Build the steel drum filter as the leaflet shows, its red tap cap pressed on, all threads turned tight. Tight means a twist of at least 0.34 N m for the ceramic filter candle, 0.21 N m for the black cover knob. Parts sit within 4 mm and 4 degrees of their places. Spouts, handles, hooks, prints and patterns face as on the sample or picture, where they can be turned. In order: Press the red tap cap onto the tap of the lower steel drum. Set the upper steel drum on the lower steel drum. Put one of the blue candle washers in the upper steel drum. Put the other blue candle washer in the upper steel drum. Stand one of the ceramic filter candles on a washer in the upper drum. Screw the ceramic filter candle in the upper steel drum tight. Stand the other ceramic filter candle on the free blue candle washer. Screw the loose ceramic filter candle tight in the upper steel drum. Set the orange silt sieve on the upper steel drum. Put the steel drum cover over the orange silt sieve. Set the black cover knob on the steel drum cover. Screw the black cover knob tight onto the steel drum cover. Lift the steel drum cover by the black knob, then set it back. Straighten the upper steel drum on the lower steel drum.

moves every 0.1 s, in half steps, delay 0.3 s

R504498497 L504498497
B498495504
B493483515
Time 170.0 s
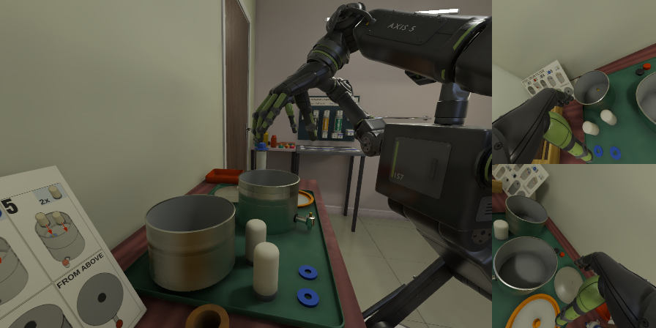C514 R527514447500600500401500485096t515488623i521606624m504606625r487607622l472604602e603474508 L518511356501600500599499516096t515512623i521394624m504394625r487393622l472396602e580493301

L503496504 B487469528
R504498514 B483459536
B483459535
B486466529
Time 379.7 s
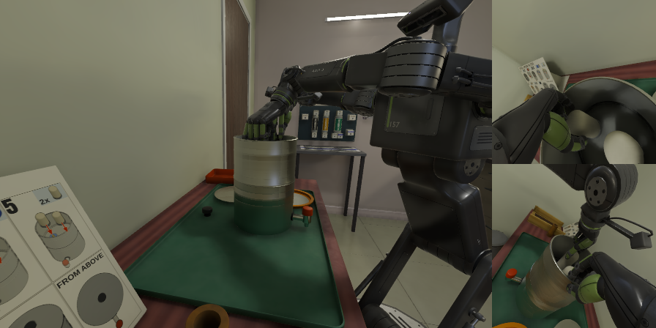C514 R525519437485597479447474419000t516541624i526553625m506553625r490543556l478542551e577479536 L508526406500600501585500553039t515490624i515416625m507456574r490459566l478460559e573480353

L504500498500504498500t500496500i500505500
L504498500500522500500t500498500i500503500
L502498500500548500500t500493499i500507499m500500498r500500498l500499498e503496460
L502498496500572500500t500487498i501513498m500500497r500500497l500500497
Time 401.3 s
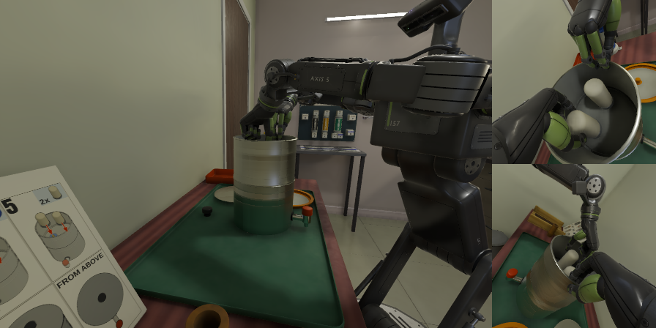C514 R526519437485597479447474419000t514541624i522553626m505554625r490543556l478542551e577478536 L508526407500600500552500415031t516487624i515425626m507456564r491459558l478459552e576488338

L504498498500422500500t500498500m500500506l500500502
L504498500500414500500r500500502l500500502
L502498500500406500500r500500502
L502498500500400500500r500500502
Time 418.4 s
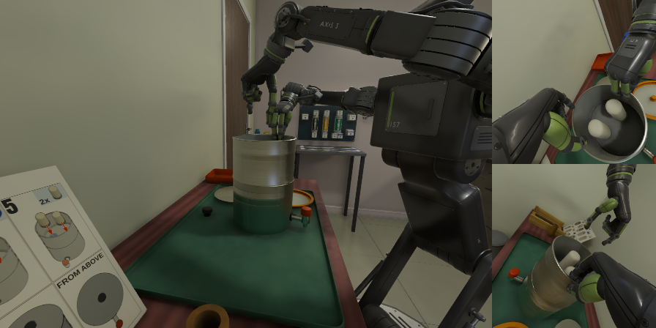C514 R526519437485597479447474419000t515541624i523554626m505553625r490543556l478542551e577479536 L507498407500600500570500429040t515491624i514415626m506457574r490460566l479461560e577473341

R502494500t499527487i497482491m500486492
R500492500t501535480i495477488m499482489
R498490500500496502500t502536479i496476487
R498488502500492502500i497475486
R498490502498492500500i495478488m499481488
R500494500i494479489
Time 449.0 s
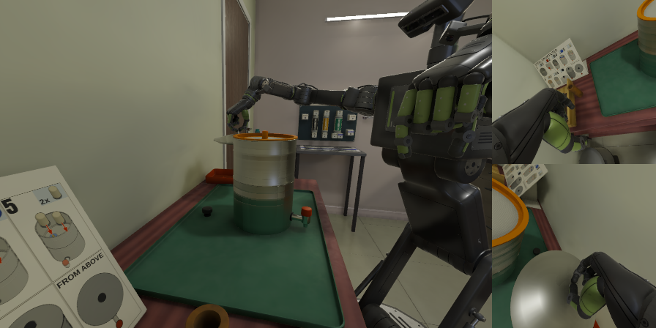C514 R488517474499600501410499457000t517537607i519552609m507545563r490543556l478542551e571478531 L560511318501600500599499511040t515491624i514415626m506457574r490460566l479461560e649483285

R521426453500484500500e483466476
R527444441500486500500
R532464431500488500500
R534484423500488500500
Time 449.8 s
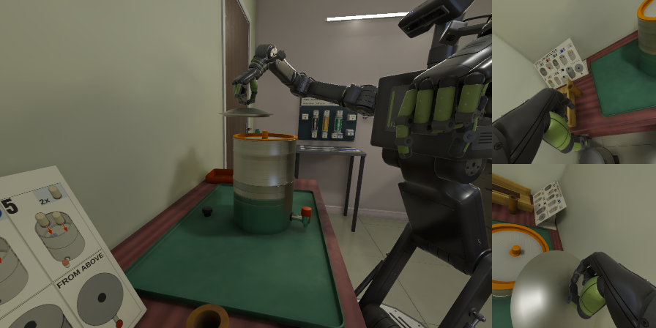C514 R497493452499600500420499440000t517537607i519552609m507545563r490543556l478542551e565468523 L560511318501600500599499511040t515491624i514415626m506457574r490460566l479461560e649483285

R536512421498488500500
R534514423500488500500
R534516425500490500500e477488459
R528514435498492500500
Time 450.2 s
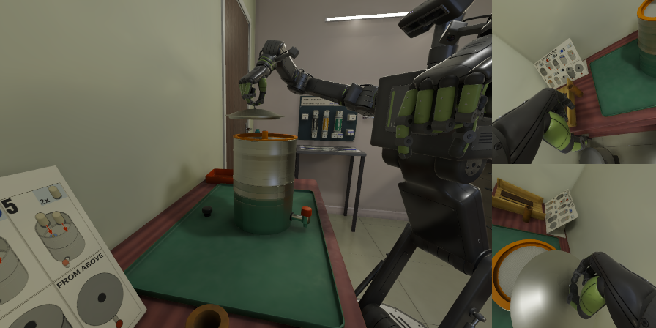C514 R504495434498600500425499434000t517537607i519552609m507545563r490543556l478542551e560465517 L560511318501600500599499511040t515491624i514415626m506457574r490460566l479461560e649483285

R521508453498494502500
R513504476
R508500494500498500500
hold
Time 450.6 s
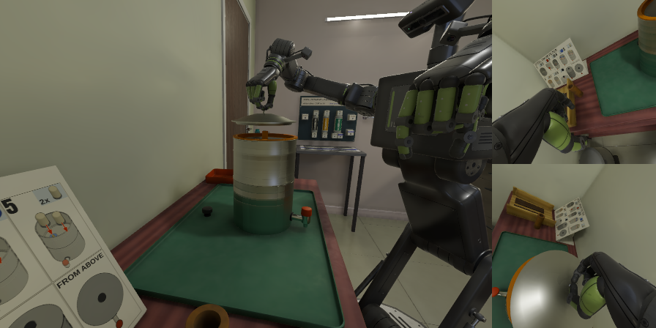C514 R510499419498600500430499429000t517537607i519552609m507545563r490543556l478542551e555463508 L560511318501600500599499511040t515491624i514415626m506457574r490460566l479461560e649483285

hold
R500498502
R500504502
R502512502498500500500
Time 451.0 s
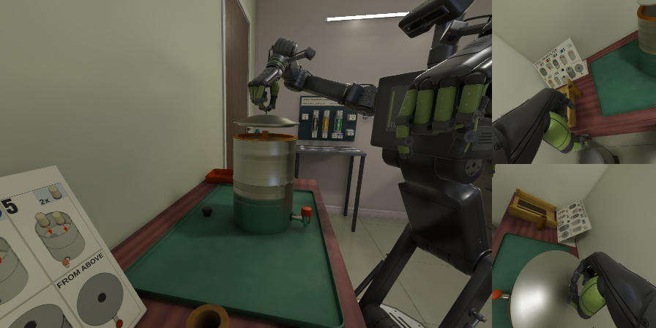C514 R511499417498600500431499428000t517537607i519552609m507545563r490543556l478542551e554463506 L560511318501600500599499510040t515491624i514415626m506457574r490460566l479461560e649483285

R502520502t504515491
R500526504498500498500
R500526504
R502522502
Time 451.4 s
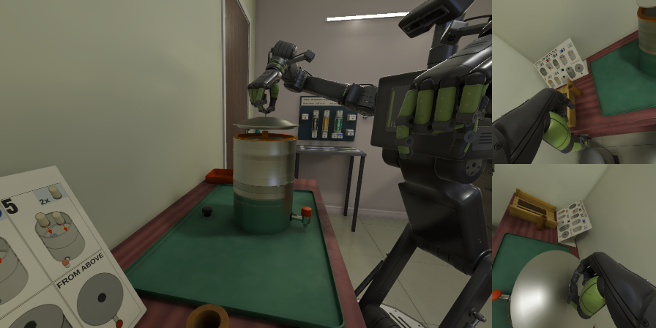C514 R511501417498600499431498428000t517537607i519552609m507545563r490543556l478542551e554464507 L560511318501600500599499511040t515491624i514415626m506457574r490460566l479461560e649483285

R502518502
R502514502
R502508502
R502502502
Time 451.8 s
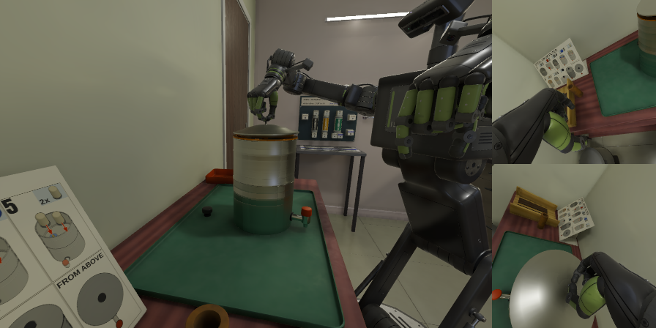C514 R511507417499600499431498428000t519537607i519552609m507545563r490543556l478542551e553467508 L560511318501600500599499511040t515491624i514415626m506457574r490460566l479461560e649483285

hold
hold
hold
R502498502
R502500504
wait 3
Rt500508496i501493496
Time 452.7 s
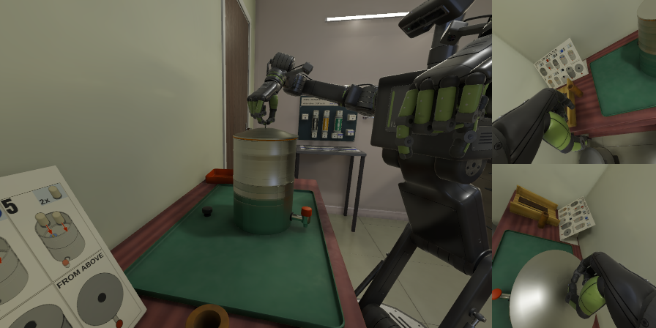C514 R511509417499600498431498428000t520537607i519552609m507545563r490543556l478542551e553468508 L560511318501600500599499511040t515491624i514415626m506457574r490460566l479461560e649483285

Rt500500501i500499500
Rt500498500i500502500
Rt500495500i500504500
Rt500491501i499511500m500499503r500499502l500499501
Rt499496499i499509499m500500506r500500504l501497503
Rt499500499m500498507r500499504l501498505
Ri499501499m500500506r500498506
Rt499501500m500500505r500498505l500500502
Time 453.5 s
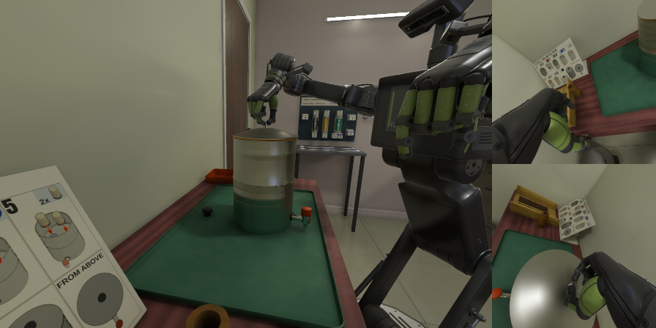C514 R511510417499600499431498428006t519530608i519559609m507544565r490543557l478541551e553468508 L560511318501600500599499511040t515491624i514415626m506457574r490460566l479461560e649483285

R502496502r500500503l500500503
Rr500500502
Rm500500501r500500502l500500503
hold
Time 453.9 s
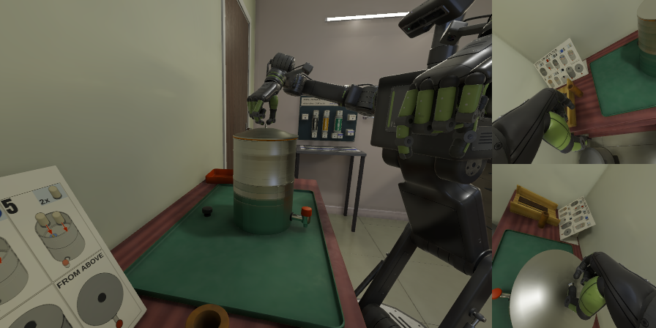C514 R511509417499600499431498428006t518532607i518562608m507543572r490541563l479539556e553468508 L560511318501600500599499510040t515491624i514415626m506457574r490460566l479461560e649483285

R502496502r500499501
R502488502
R502476502e502486498
R502468502e502482494
R502466500e502486496
R502474502e500492494
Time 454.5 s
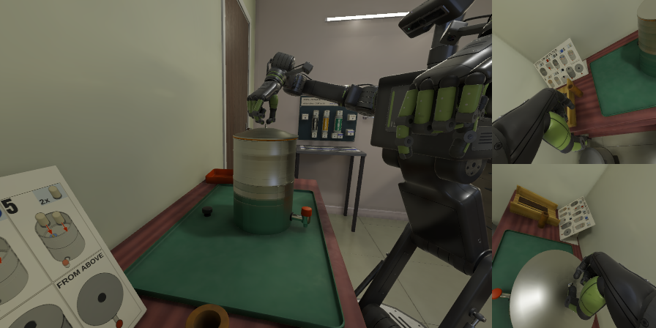C514 R511508417499600499431498428006t518532607i518562608m507543574r490540566l478539559e553468508 L560511318501600500599499511040t515491624i514415626m506457574r490460566l479461560e649483285

Re500496498
R502496502
hold
hold
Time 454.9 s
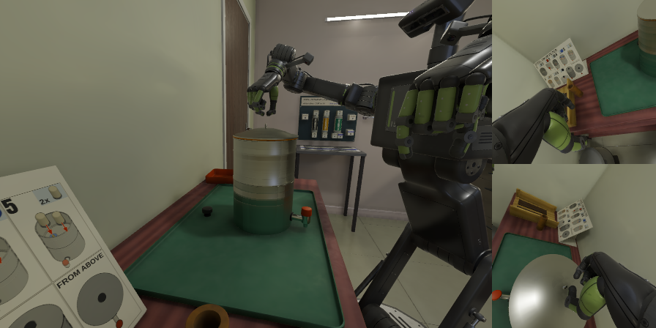C514 R511502417499600499431498428006t518532607i518562608m507543574r490540566l478539559e554465507 L560511318501600500599499511040t515491624i514415626m506457574r490460566l479461560e649483285

Rt500500501i500501502m500500501
Rt500493509i499509511m499501512
Rt501480517i501525518m498512533
Rt499466516i504537514m499538547
Rt498465507i504530505m501559537
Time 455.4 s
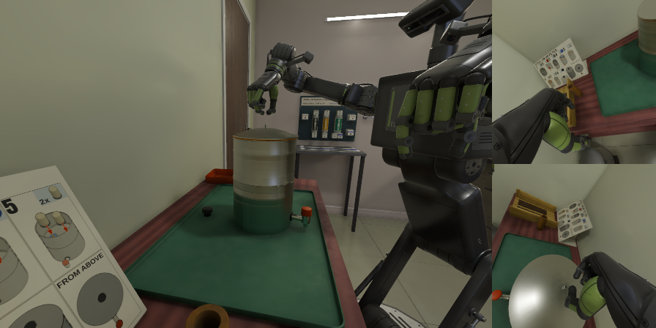C514 R511502417499600499431498428007t518531607i518563609m507543574r490540566l478539559e554464507 L560511318501600500599499511040t515491624i514415626m506457574r490460566l479461560e649483285

Ri505514499m502545518
Rt498488498i503506498m501527502
Rm500511500
hold
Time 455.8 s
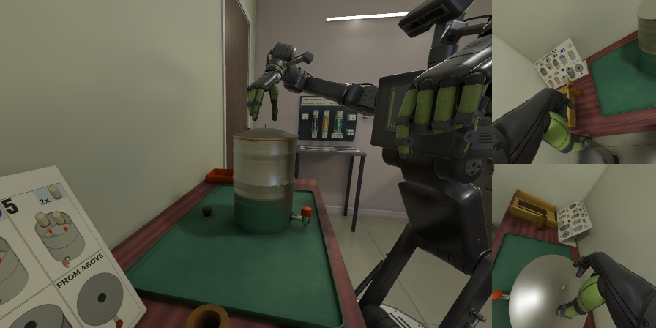C514 R511502417499600499431498428085t517495625i521602626m506588625r490540566l478539559e554464507 L560511318501600500599499511040t515491624i514415626m506457574r490460566l479461560e649483285

Rm500503500
R494498504498502500500t500511501i501484501m500489499
R480498507498504498500t500516501
R454496511496506496500t500515501i500486501m500488500
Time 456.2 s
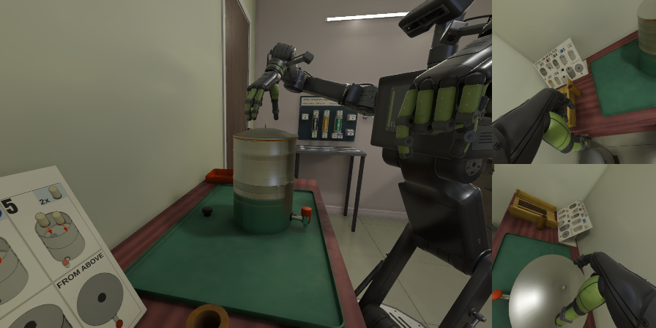C514 R511502417499600499431498428096t515488623i523605624m506606626r490540566l478539559e554464507 L560511318501600500599499511040t515491624i514415626m506457574r490460566l479461560e649483285

R426494516494510496500t500512500i500488500m500487500
R406494520492514494500t500512500i500489500m500488500
R397494523490516494500t500506500i500496500m500488500e481508466
R395496523490518494500t500504500i500497500m500495500e479508459
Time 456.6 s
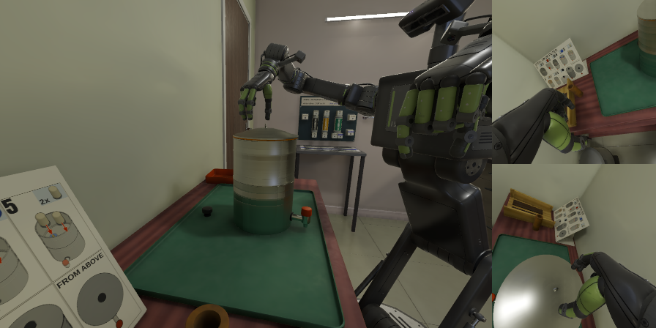C514 R504502418501600496428498431072t515504624i524589625m506593625r490540566l478539559e553465506 L561511318501600500599499511040t515491624i514415626m506457574r490460566l479461560e649483285

R397502523492518494500t500499500m500501500e475510447
R408524520490518492500t500509499i499494499m500498499r500500499
R422556518488520492500t500503500i500499500m500498500r500500501
R444582513488522492500t500509500i500496500m500494500r500500499
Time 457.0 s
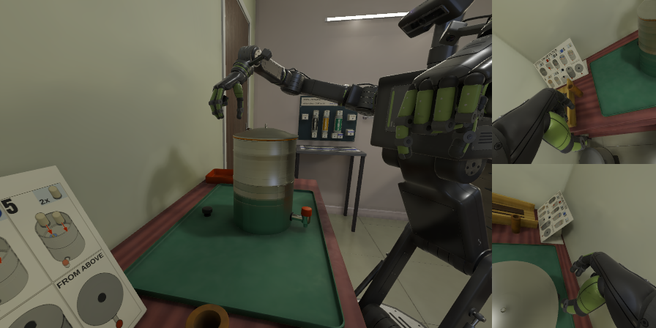C514 R481501423506599489420498440054t515512624i524581625m506581625r490540566l478539559e549468500 L560511318501600500599499511040t515491624i514415626m506457574r490460566l479461560e649483285

R466596511490522492500t500498500i500502500m500499500r500500501
R482602508490520494500m500500501
R492606506490518494500e496546502
R498606504490516494500m500501500
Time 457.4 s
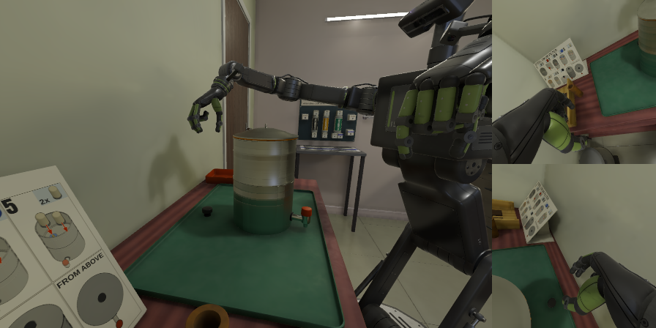C514 R466515425510597480412500453044t515518624i524577625m506578625r490540566l478539559e545475491 L560511318501600500599499511040t515491624i514415626m506457574r490460566l479461560e649483285

R500606504492516494500
R500608504492516494500
R500608502492516494500
R502606502490516492500
